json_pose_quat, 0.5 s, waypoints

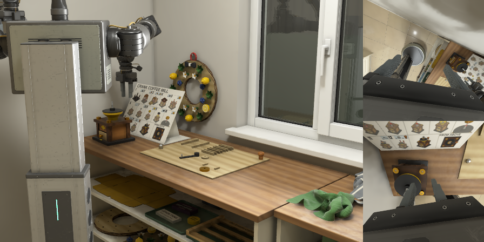R 636 -181 251, 1 0 -100, -60 -80 0, 40. L 409 308 563, -1 0 -100, 79 -61 -1, 110. Base. Camera -1752 -444 666, 97 -1 -23, -1 -100 -1
{"right": {"position": [0.636, -0.181, 0.251], "rotation": [0.000, 0.948, -0.319, 0.003], "gripper": 0.040}, "left": {"position": [0.409, 0.308, 0.563], "rotation": [0.004, -0.898, -0.439, 0.004], "gripper": 0.110}, "base": [0.000, 0.000, 0.000]}

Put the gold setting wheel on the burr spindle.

{"right": {"position": [0.591, -0.316, 0.227], "rotation": [0.000, 0.952, -0.307, 0.003], "gripper": 0.056}, "left": {"position": [0.409, 0.307, 0.563], "rotation": [0.004, -0.898, -0.439, 0.003]}}
